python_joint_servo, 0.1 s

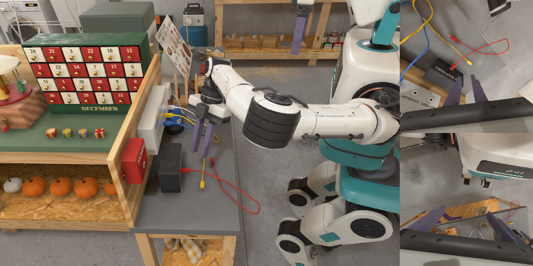R joints 151 33 -102 109 -36 97 -107, 282 -116 368, 0 0 -100, 0 100 0, 128. L joints 111 45 -109 104 -92 95 -52, 479 297 145, 10 32 -94, -96 29 0, 28. Torso joints 297. Base. Camera 224 845 696, 33 -71 -62, -92 -40 -2
right.servo_j([2.628, 0.585, -1.773, 1.895, -0.621, 1.691, -1.863])
right.gripper.move(0.128)
left.servo_j([1.945, 0.793, -1.904, 1.813, -1.598, 1.663, -0.901])
left.gripper.move(0.028)
torso.move(0.297)
base.move(0.000, 0.000, 0.000)

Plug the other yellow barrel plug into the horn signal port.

left.servo_j([1.928, 0.775, -1.908, 1.772, -1.575, 1.686, -0.774])
